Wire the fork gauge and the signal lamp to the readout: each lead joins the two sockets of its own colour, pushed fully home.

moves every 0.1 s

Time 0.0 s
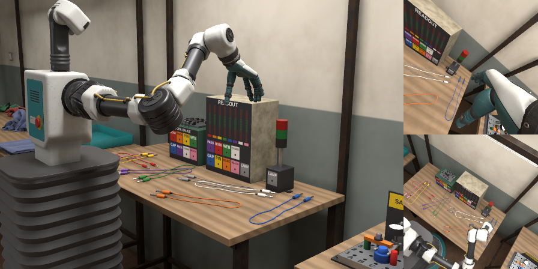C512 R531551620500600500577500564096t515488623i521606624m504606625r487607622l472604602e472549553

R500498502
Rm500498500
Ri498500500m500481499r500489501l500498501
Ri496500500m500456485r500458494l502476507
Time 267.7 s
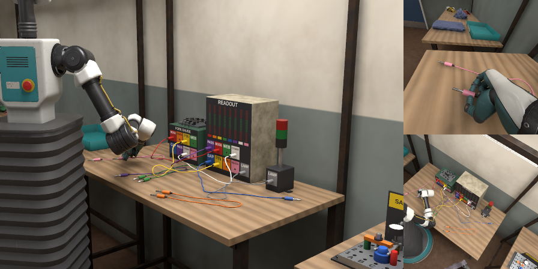C512 R409641767456589491481500598001t518534606i519557608m506544565r490540558l479540553e426594669

R517478489500531500500t501508496i501491495m500501498r500501498l500501499
R517482490500531501500t501510495i501490494m500501498r500501499l500501499
R516485491500531501500t502512494i502488493m500501499
R516486492500531500500t502513493i503487493r500501499l500501499
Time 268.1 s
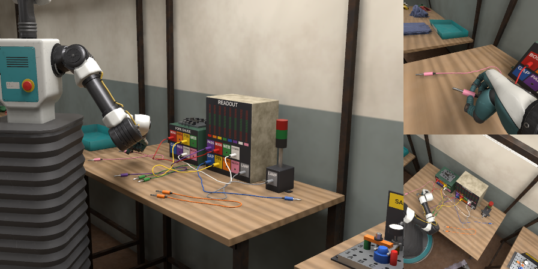C512 R417633763455589511525500597001t517534606i518557607m506545563r490541557l478541552e430586654

R516486492501532500500t502515492i503486492r500501499
R518485491501534500500t502517491i503485491r500501499
R519485490500535500500r499501500
R519485490500535500500
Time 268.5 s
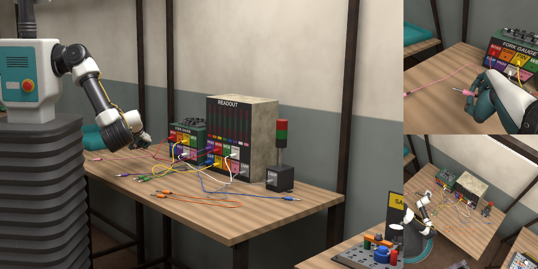C512 R425627760465588531567500574001t517535606i519557608m506545563r490542556l478542551e423586646

R519485491500536500500i503484490
R520485491500537500500
R520486491500537500500
R520486491500536500500
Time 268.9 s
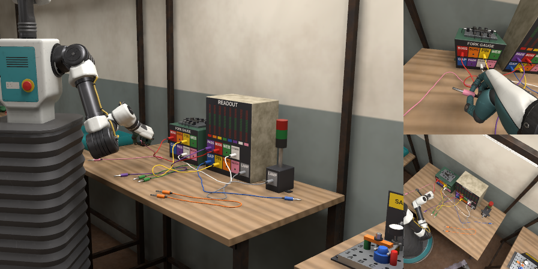C512 R434620756485588546595500532001t517535606i518557608m506545563r490543556l478542551e410594648

R522488491500536500500
R526490490500536500500
R531493490499537500500
R534496490499536500500
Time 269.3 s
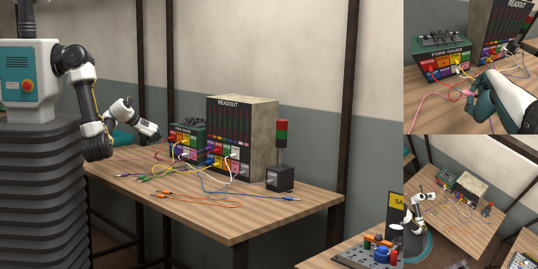C512 R444616753506587549599500487001t517535606i518557608m506545563r490543556l478542551e405600658

R537499490499536499500
R539502490499535499500
R540511494500533500500
R540523499500529500500
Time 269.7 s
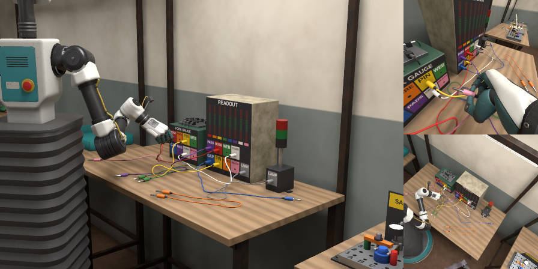C512 R461617748529587540581500441001t517535606i518557608m506545563r490543556l478542551e415599670

R533536506499519500500
R524544511499509500500
R518543513
R514534513
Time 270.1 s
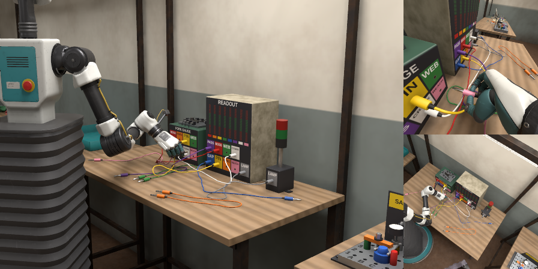C512 R476635751538587531564500423001t517535606i518557608m506545563r490543556l478542551e417599680

R512522512
R509511510
R505504506t502515492i503485491r500501499
R502501503t501511495i502489494m500500499
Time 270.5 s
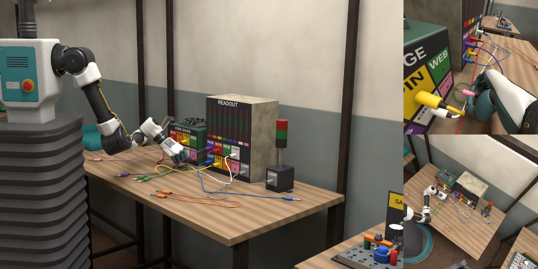C512 R481641755538587531564500423001t517535606i519557608m506545563r490543556l478542551e417599685

Rt501508496i502492496
hold
hold
Rm500500501
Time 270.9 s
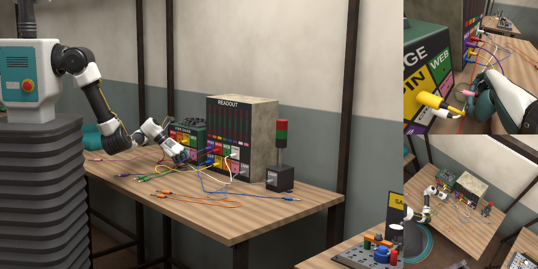C512 R481641755538587532564500424002t517534606i520557608m506545562r490543556l478542551e417599685

hold
R501499501
R503500502
R504500503
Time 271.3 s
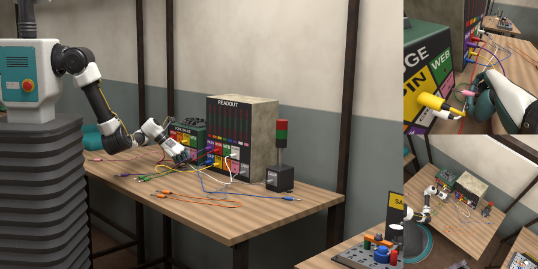C512 R482642756538587532564500424002t517534606i520557608m506545563r490543556l478542551e417599686

R504499504
R503498504
R501497503
R500495503i500491495
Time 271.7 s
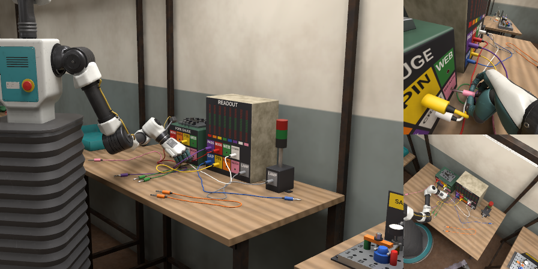C512 R483641756538587531564500424002t516534606i520557608m506545563r490543556l478542551e418599687

R499494504t502510495i501489494
R499494504t503512494i502488493
R499494504t503514493i502486492
R500494504t503515492i499485491
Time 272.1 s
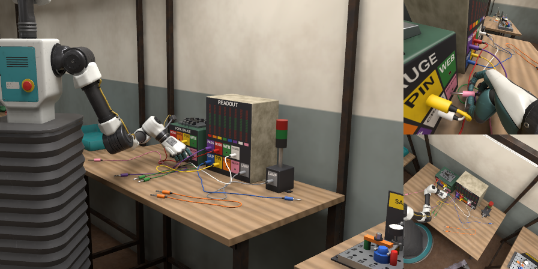C512 R483640757538587531565500424001t515534606i522557608m506545563r490543556l478542551e418599687

R501496505t504517490i498484490
R502498505t505518490i501483489
R502498505
R499498500
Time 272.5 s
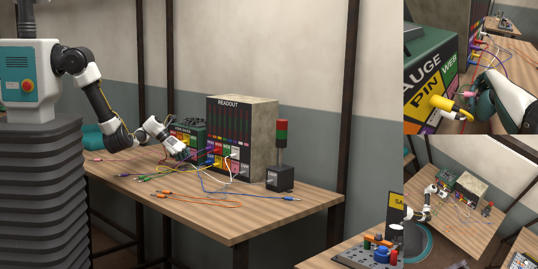C512 R483640758537587531565500424001t512535606i518557608m506545563r490543556l478542551e418599689

hold
R499499500
hold
hold
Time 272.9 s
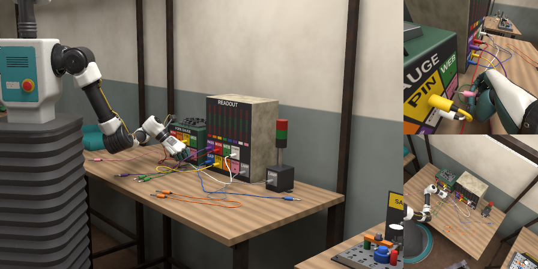C512 R483640758538587532565500424001t514535606i518557608m506545563r490543556l478542551e418599688

hold
hold
R499498501
R495497499
R493497496
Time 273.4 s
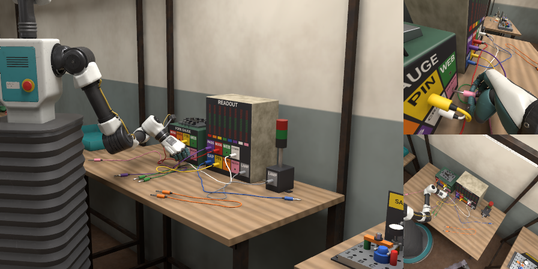C512 R482639757538587532565500424001t515535606i518556608m506545563r490543556l478542551e418599687

R494498496t504516491i503485491
Rt504511494i502489494m500500499
R498499500t503509496i501492496
hold
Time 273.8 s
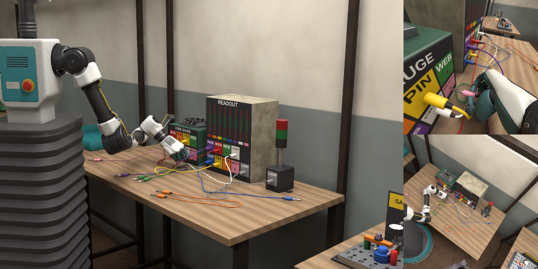C512 R481639756538587531564500424002t516534607i518557608m506545562r490543556l478542551e417599686

Rt502509496
Rm500500501
R499499500501500499500
R500499499502500497500
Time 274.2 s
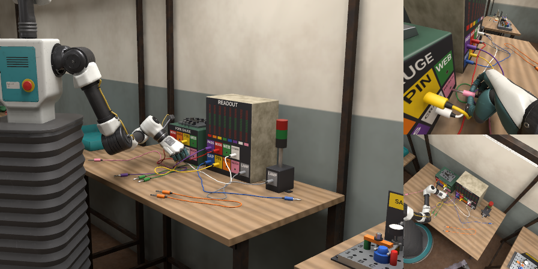C512 R481639756538586532564500424002t516534607i518557608m506545563r490543556l478542551e417599686

R500500498504500496500
R500499499503500497500
R499499500
hold
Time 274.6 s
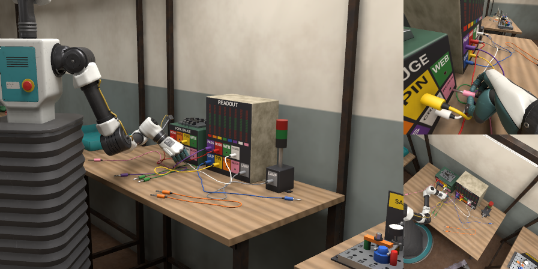C512 R481639756541584535565500424002t516534607i518557608m506545563r490543556l478542551e416600684

hold
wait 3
R500499499
hold
hold
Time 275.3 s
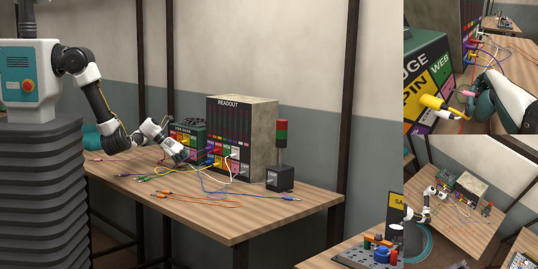C512 R481640756541584535564500424002t516534607i518557608m506545563r490543556l478542551e416599684

hold
R500498501
hold
R501498502
R502498503
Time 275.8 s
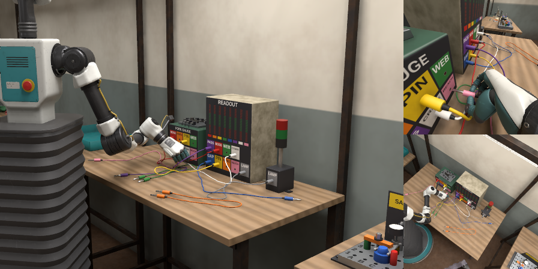C512 R482640756541584535564500424002t516534607i518557608m506545563r490543556l478542551e417599684

R503498504
R503498504
R502498504
R501498503
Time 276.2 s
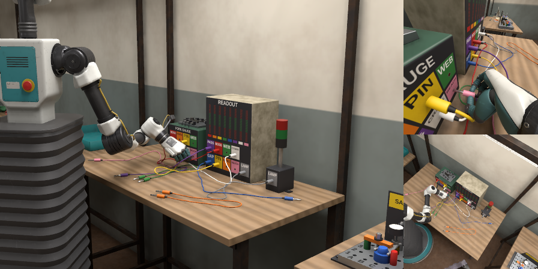C512 R483639758541584535564500424002t516534607i518557608m506545563r490543556l478542551e417599686

R501498503
R500498504
hold
R499498502
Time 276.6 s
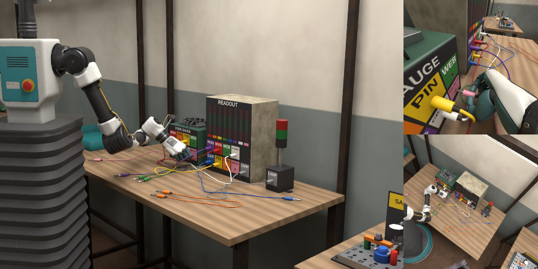C512 R484639759541584535564500424002t517534607i518557608m506545563r490543556l478542551e417599687

hold
hold
hold
R500498501t502513494i502488493
R501498502500501499500t502514493i503486492
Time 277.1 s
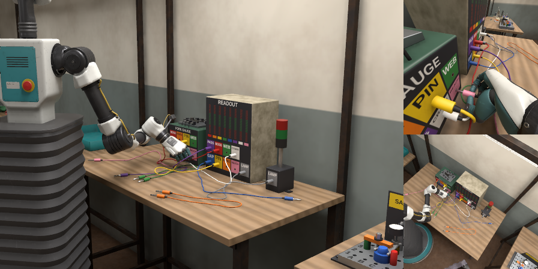C512 R484639759541584535564500423001t517534607i519557608m506545563r490543556l478542551e417599688

R502498505
R503498507500502500500t503517490i503484489
R505498509500503500500t503520488i504481487
R507498510500504500500t504522486i505479485
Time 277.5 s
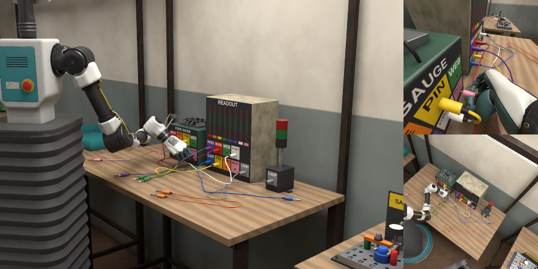C512 R486639761543584533561500421001t516535606i518557608m506545563r490543556l478542551e417599691

R507499510500503499500t505524484i506477483
R509498512501502499500t506526482i506475480
R510498512t506527481i507474479
R510498512
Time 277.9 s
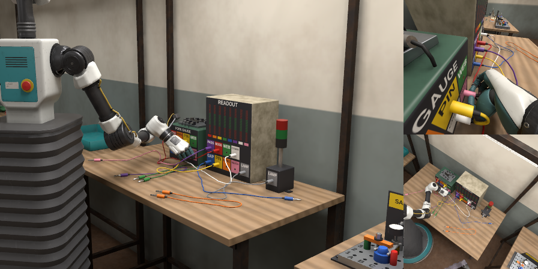C512 R488639763544584532559500419001t515536606i518558608m506545563r490543556l478542551e418598696

R509498511500500500500
R510498513
R511498512
hold
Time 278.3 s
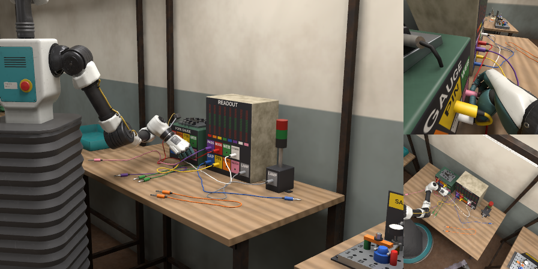C512 R488639764544584531558500419000t512537604i518559609m506545563r490543556l478542551e418597699

R509498510
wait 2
R504498505t509522486i506475481m500500501r500499501l500500501
R501498500t507511495i503486491m500499505r500498503
R500498500t505496501i500501498m500498508r500499505l501498504
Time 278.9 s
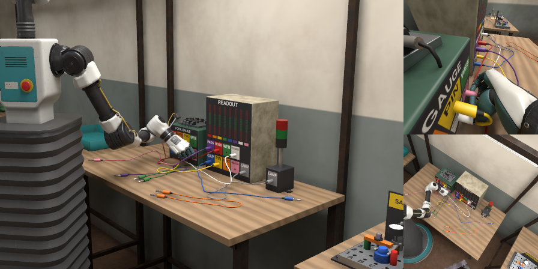C512 R488639764544584532559500419000t513537605i518559608m506544565r490542557l478542552e418597697

R500498501t504491502i499507499m500500506r500499506l501498507
Rt504490503i498509500m500500506l501498506
Rt503492503i499508501m500500505r500500503
Rt502493501i499503500r500500504l500500502
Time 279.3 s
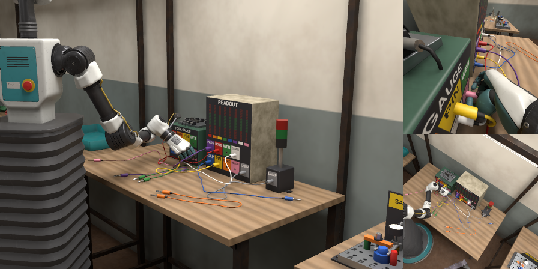C512 R489639764544584532559500419010t518530606i517567608m506543572r490541563l479539558e418597697

Rt501494501i500499500m500501504
Rt500494501
Rr500499501
hold
